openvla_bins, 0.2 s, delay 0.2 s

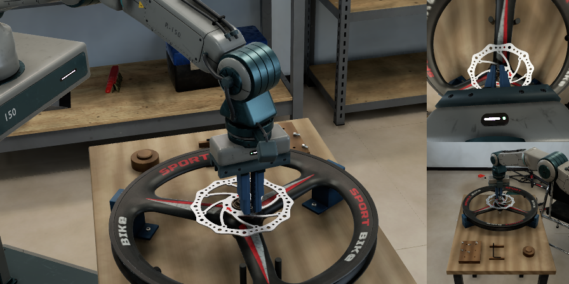R 58 96 1098, 4 86 50, -95 19 -26, 7. Camera 745, -5 -86 -50

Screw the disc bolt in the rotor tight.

128 128 129 125 65 91 51
